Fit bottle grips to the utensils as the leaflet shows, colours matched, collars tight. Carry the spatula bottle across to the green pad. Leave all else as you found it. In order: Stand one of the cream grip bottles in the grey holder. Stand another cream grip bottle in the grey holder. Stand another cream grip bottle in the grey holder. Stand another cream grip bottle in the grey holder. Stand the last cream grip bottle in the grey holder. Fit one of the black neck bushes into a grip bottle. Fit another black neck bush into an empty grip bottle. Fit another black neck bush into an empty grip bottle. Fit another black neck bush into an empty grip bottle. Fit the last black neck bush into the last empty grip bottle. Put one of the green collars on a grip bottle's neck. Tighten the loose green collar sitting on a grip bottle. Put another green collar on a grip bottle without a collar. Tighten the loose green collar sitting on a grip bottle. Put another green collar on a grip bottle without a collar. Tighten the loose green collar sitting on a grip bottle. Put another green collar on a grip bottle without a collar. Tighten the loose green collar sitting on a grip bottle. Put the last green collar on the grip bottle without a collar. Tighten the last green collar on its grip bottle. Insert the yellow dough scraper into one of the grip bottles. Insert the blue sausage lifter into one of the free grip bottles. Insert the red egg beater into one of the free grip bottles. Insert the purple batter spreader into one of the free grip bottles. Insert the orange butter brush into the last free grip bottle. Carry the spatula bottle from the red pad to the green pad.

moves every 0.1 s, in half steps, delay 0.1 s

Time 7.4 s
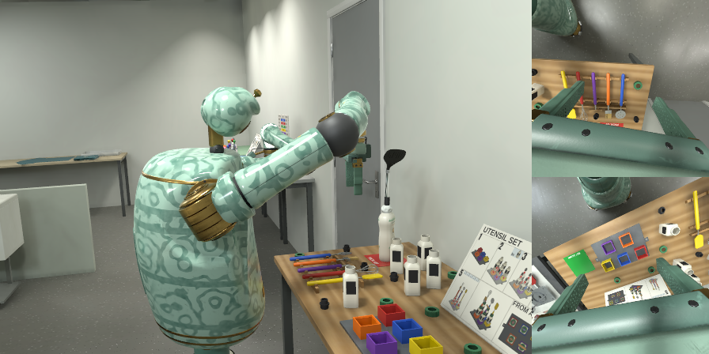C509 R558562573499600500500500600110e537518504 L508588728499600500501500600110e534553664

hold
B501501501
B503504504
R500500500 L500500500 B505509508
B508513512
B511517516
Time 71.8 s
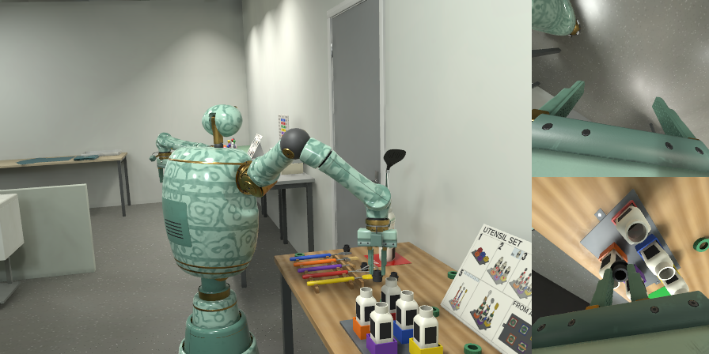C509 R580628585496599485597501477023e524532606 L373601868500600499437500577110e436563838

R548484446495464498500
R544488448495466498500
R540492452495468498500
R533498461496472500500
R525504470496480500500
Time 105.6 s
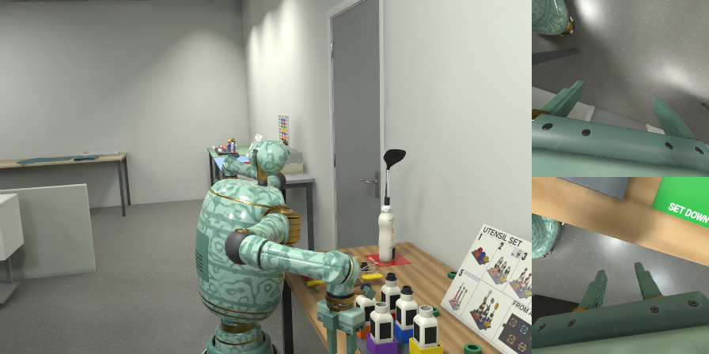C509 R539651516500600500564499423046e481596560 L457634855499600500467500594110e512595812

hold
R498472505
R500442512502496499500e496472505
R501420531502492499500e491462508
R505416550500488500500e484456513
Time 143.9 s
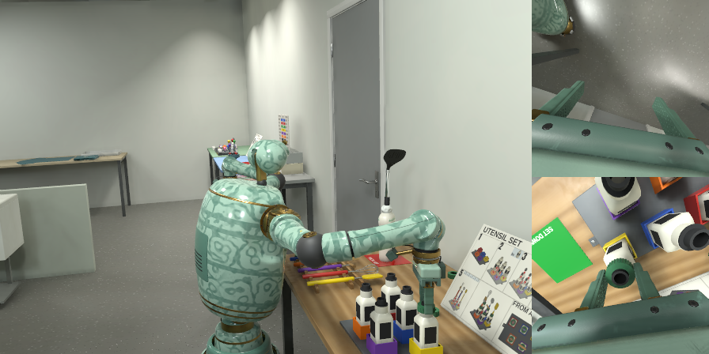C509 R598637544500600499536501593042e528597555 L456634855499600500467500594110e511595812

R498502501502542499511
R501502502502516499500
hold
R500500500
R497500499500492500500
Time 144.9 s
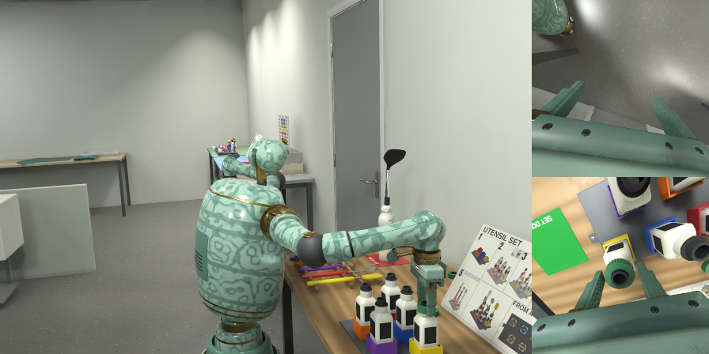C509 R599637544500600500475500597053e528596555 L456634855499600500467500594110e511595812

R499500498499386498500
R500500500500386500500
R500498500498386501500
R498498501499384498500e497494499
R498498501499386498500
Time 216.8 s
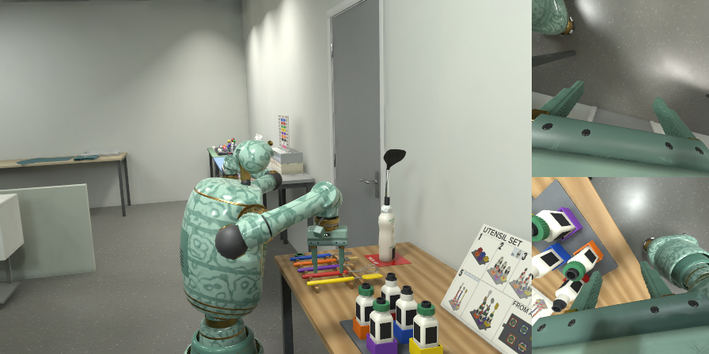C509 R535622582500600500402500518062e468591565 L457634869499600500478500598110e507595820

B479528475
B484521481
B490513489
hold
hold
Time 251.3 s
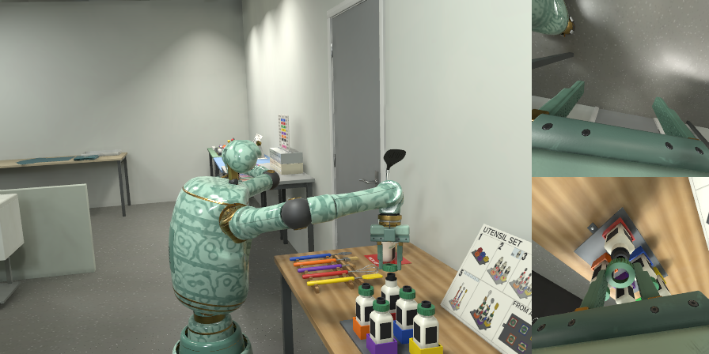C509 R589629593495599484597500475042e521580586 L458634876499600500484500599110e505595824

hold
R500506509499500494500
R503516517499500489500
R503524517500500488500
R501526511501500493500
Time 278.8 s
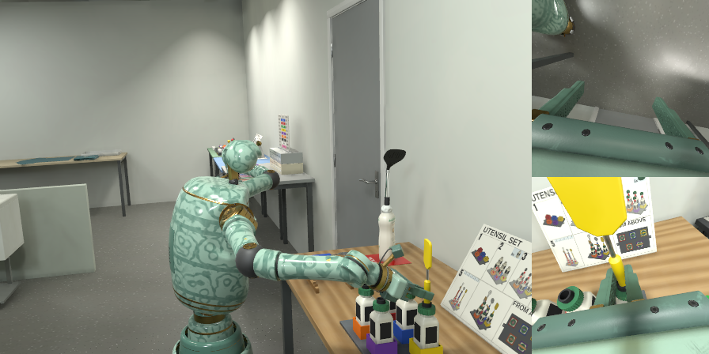C509 R601629545589542515517500401015e487607569 L458634876499600500484500599110e505595824

hold
hold
hold
R499498498500500500521
hold
hold
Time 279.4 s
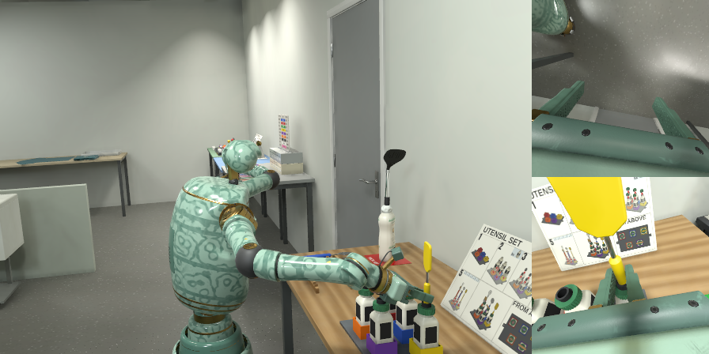C509 R601629545589543515517500401036e487607569 L458634876499600500484500599110e505595824

hold
R488492500
R466478496
R444470495
R436468497
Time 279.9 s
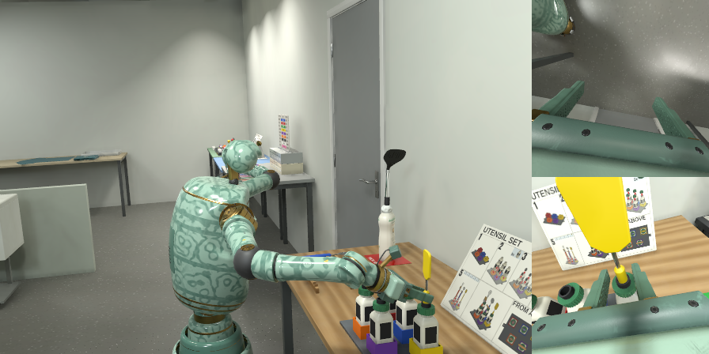C509 R595626544589542515517500401036e481609568 L458634876499600500484500599110e505595824

R439474518501500502500e445528501
R445482549500498504500
R452490577498498505500
R458498597500498509500
R465504609500500512500e456504507
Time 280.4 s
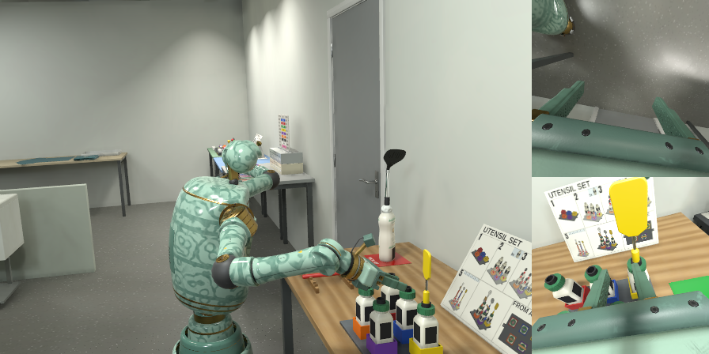C509 R582622555588545515517499401036e465614569 L458634876499600500484500599110e505595824

R471510612497500515500e472498504
R477514614497498520500e484488500
R479518615498498524500e504478495
R480518616499498526500e519474494
R480518616497498527500e535472492
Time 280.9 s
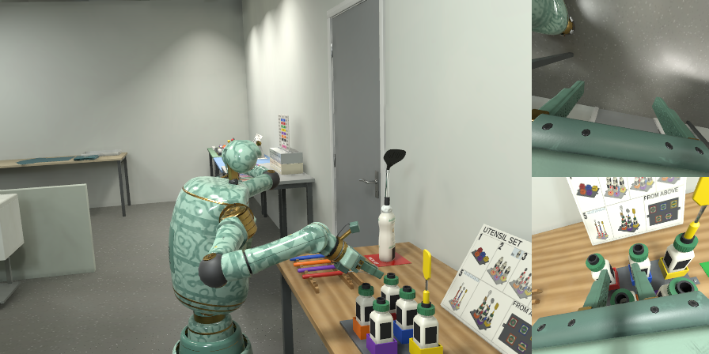C509 R575625584579560513516500401036e463611569 L458634876499600500484500599110e505595824

R481518614497498527500e548472492
R483520613495498528500e567472492
R483520613495500528500
R485518612495500528500
R485518612498500529500
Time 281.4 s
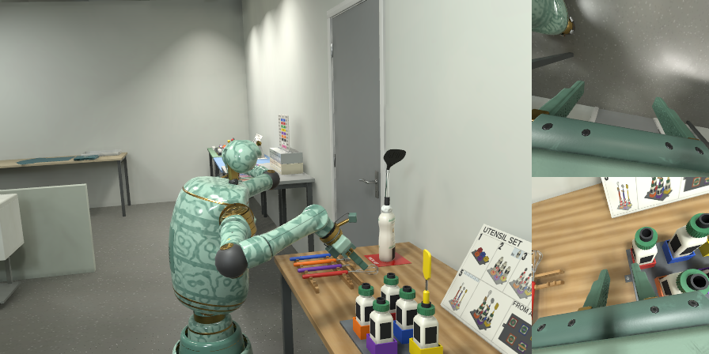C509 R570630616561579510516499401036e481603568 L458634876499600500484500599110e505595824

R486520613498498529500
R486520613495498528500
R485518612495498528500
R485518612497500527500e626470562
R486520613497500527500e619466573
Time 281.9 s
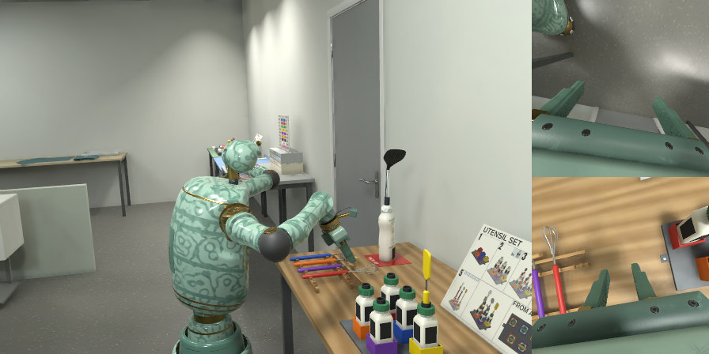C509 R566636646539592507517500401036e513595578 L458634876499600500484500599110e505595824

R486518611495500528500
R485518612495498528500
R485520612497498527500
R486518613497500527500
R485518612497500527500
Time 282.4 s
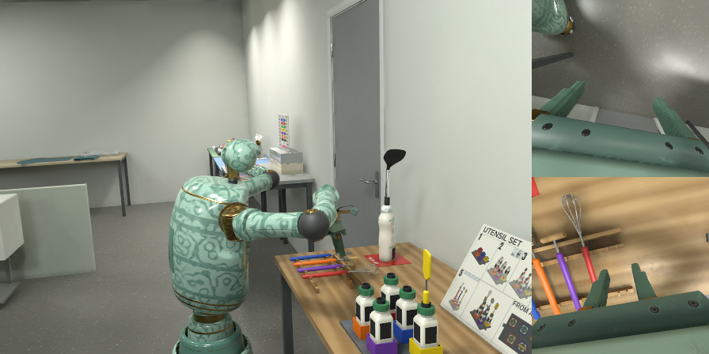C509 R563640672517599502517499401036e540591604 L458634876499600500484500599110e505595824

R484518610497500527500
R485518609497500527500
R486518611499498526500
R486520611499498526500
R486520611499500526500
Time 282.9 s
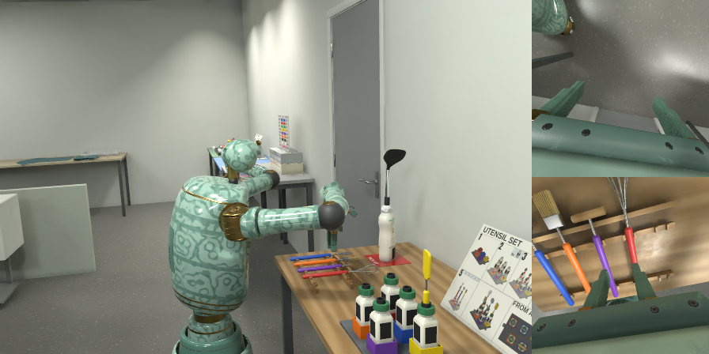C509 R558646702492600498517499402036e552593635 L458634876499600500484500599110e505595824

R487522608497500527500
R487522608497500527500
R488526605498500524500
R489528600498500522500
R492528580499500519500
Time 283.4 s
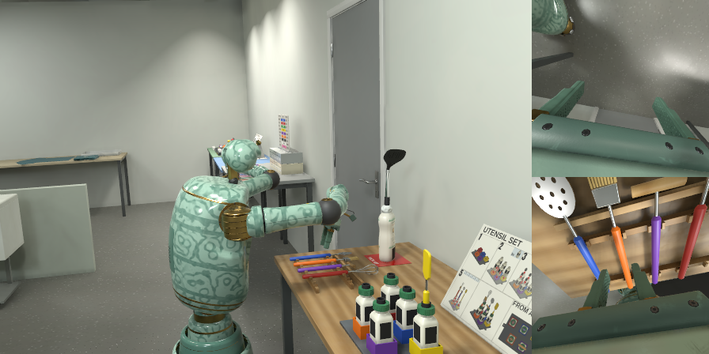C509 R555652730468594493517499402036e550598668 L458634876499600500484500599110e505595824

R493528557500500516500
R497522531
hold
R504502500502500499500
hold
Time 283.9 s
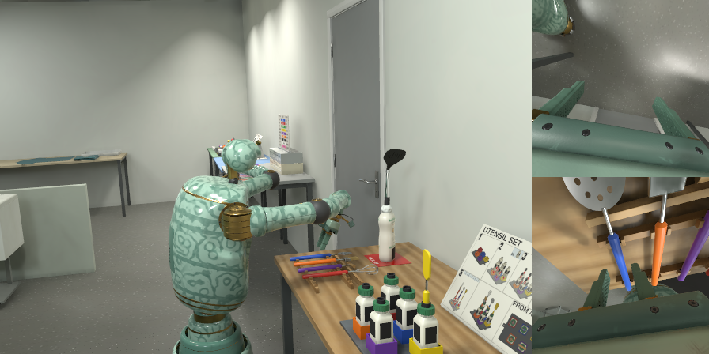C509 R553657741459591493517500402036e545601679 L458634876499600500484500599110e505594824

hold
hold
hold
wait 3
R502518499
R504536500
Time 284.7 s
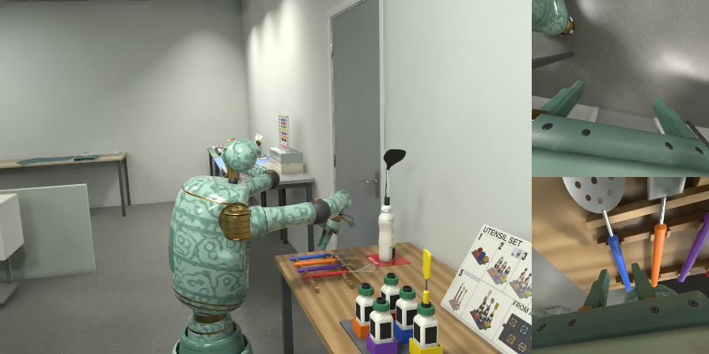C509 R554660741459591493517500402036e545602680 L458634876499600500484500599110e505594824

R503544501
R503540501
R500528500
R497514499500500500464
hold
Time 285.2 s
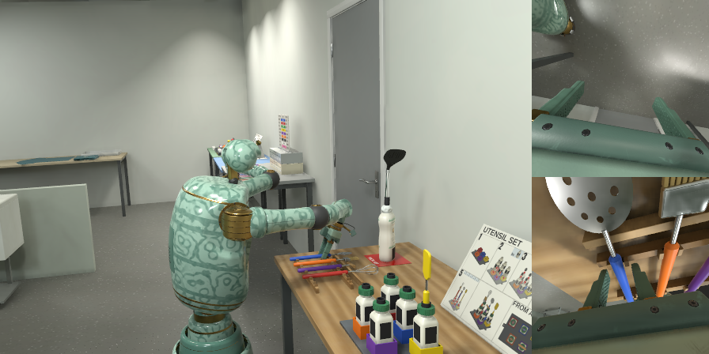C509 R554667741458591493517500402017e544607681 L458634876499600500484500599110e505594824

R497498499
R497496499
hold
hold
hold
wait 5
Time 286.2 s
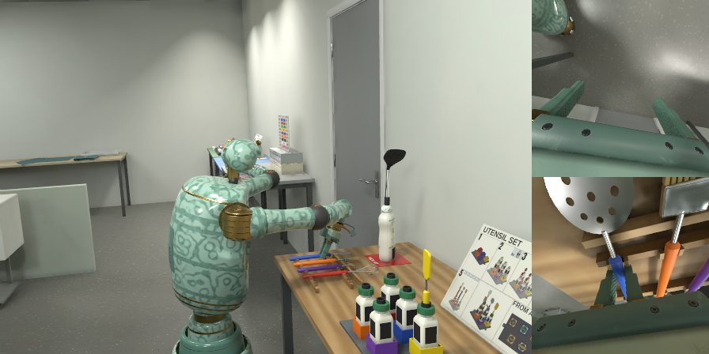C509 R554667741458591493517500402015e544607681 L458634876499600500484500599110e505594824

hold
R497476499
R498454497
R504442475501500497500
R507444450501500493500
R515446425503500485500
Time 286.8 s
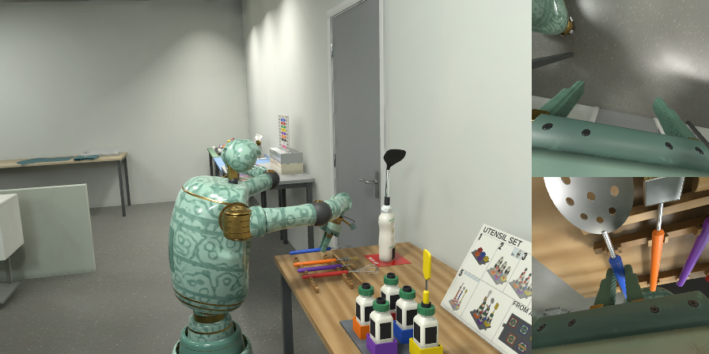C509 R555657736461592493517500402015e548601673 L458634876499600500484500599110e505594824

R518446410503500477500
R521450401504500475500e521468378
R520452400503500473500
R521454399503500473500
R521450399504500470500
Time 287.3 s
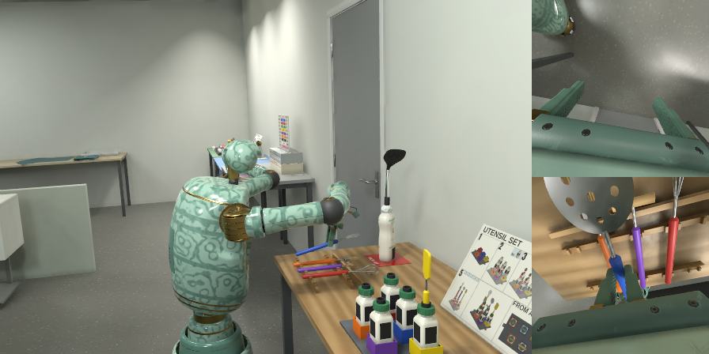C509 R560644711484599498517500402015e552592642 L458634876499600500484500599110e505595824

R521454399504500470500
R523454398504500470500
R523456398503500473500
R522456396502500471500
R520456397504500470500
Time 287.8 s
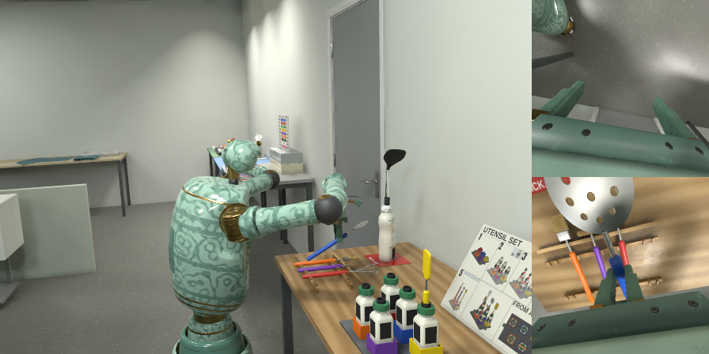C509 R567631683514599503517500402015e544584614 L458634876499600500484500599110e505595824

R521454399504500470500
R523454398504500470500
R522454396504502470500
R522456396504502470500
R522454396504500470500
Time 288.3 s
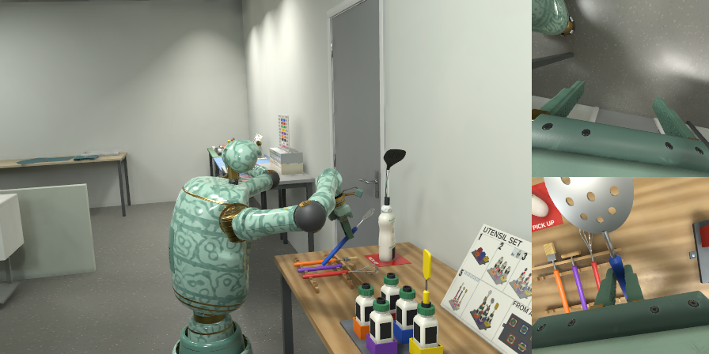C509 R572621659537592507517500401015e526585589 L458634876499600500484500599110e505595824

R521454399505500472500
R520454397504500470500
R522454396504502470500
R520456397504502470500
R521456399504500470500
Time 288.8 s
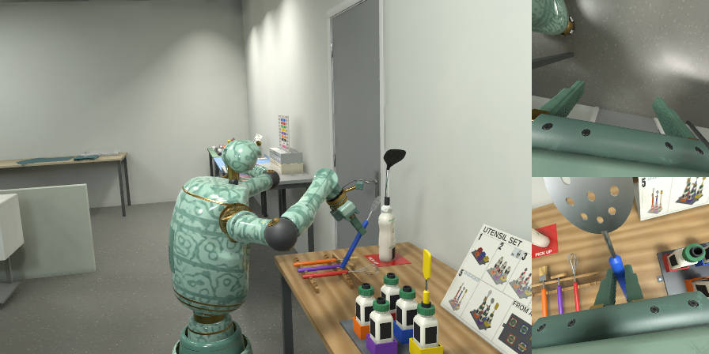C509 R578609632560579511517500401015e504593574 L458634876499600500484500599110e505595824

R520456397504500470500
R519456395504500470500
R518458396504502470500
R519460398504502470500
R519462398505500472500e449528492
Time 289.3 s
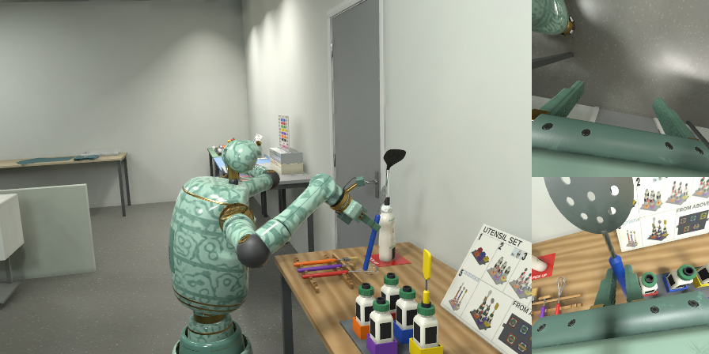C509 R585597602580558514517500401015e485601568 L458634876499600500484500599110e505595824

R517468403505500472500e460528495
R515476416504500475500e469524497
R511490437503502480500e475518500
R506502458502502487500e482516501 Le498500501
R502504478501500493500
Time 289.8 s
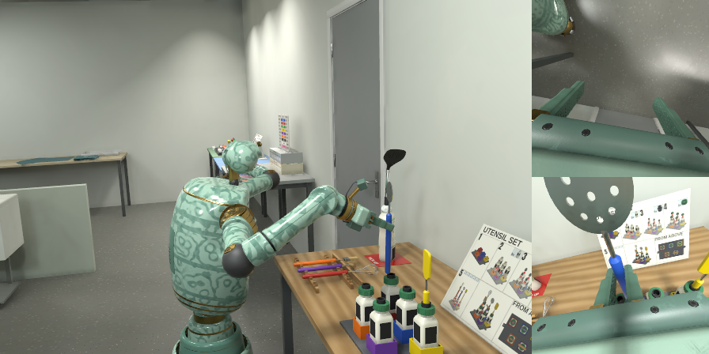C509 R588594585589543515517500401015e477607568 L458634876499600500484500599110e505595824

R501500493501500497500
hold
hold
hold
hold
R511500478
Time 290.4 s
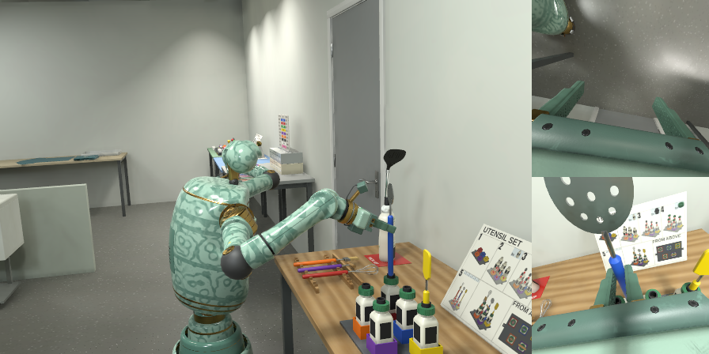C509 R588594585589542515517500401015e477607568 L458634876499600500484500599110e505595824

R523502455
R530504440
R529506438
R522514453499502498500
R510520474
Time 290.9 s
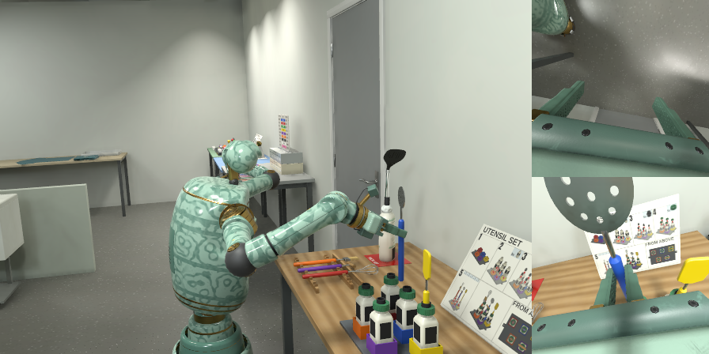C509 R595596573589542516517500402015e481605568 L458634876499600500484500599110e505595824

R503520489
R501514497
R500506500
R498502501
hold
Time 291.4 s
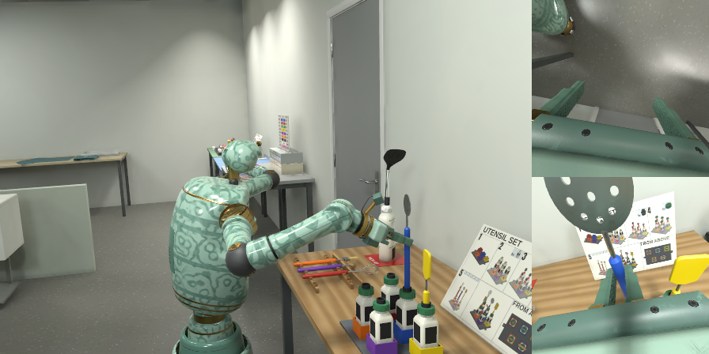C509 R596600571590542515517500401015e480605568 L458634876499600500484500599110e505595824

hold
R497520499
R499542498
R499560498
R500568500e483518503
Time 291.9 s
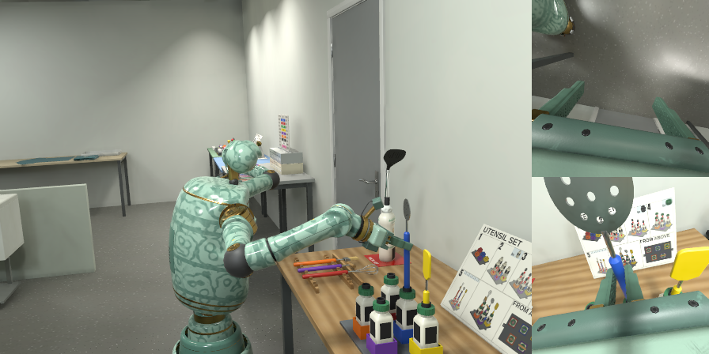C509 R596608570590542515517500401015e478607568 L458634876499600500484500599110e505595824

R498572501e488520502
R498570501
R497564499
R497558499
R500540500
